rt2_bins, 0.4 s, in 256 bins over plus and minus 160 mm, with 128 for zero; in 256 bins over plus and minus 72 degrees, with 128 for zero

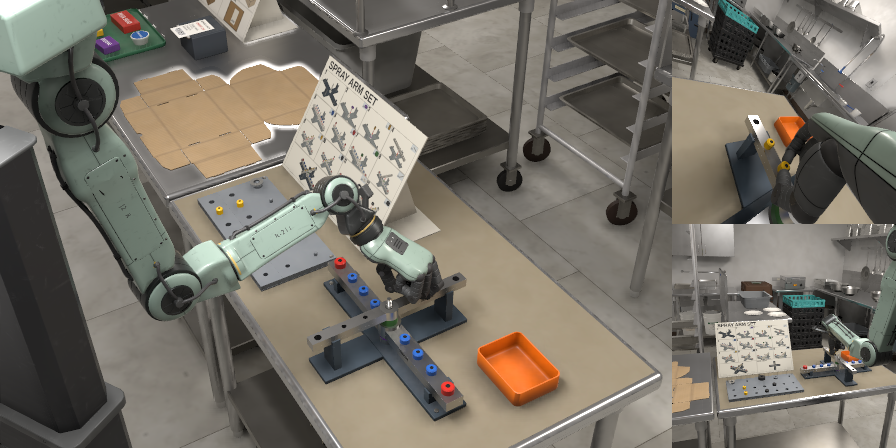R 486 -324 96, 1 -8 -100, 10 -99 8, 2, tips 22 41 128, 24 70 130, 8 54 76, -13 52 67. Base. Camera -636 -864 1265, 66 42 -62, 50 -86 -4

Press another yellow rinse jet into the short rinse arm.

0 129 128 121 128 128 128 255 129 132 126 128 124 126 128 128 128 128 128 128 128 128 128
